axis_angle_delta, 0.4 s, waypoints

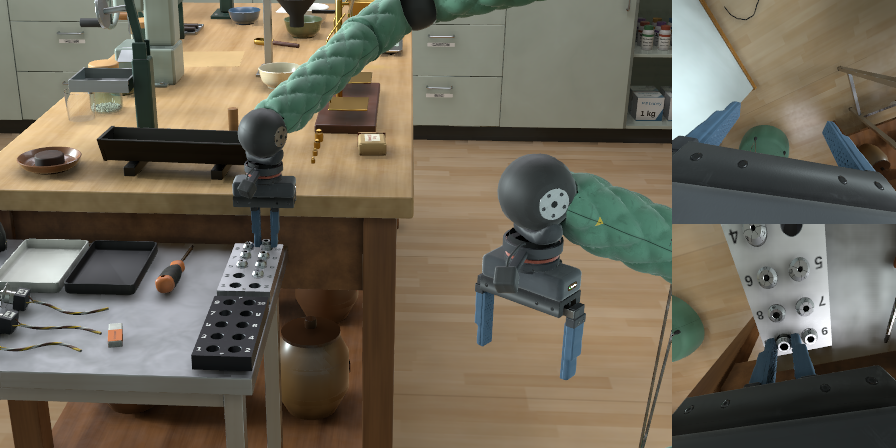R 668 -717 44, 0 0 -100, 64 -77 0, 20. L 887 -11 175, 0 0 -100, 0 -100 0, 110. Camera 1829 565 797, -67 -64 -39, -69 73 -1

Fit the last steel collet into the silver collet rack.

right position: 0.0 0.0 -0.7; gripper: 0.0
left position: 0.0 0.0 0.0
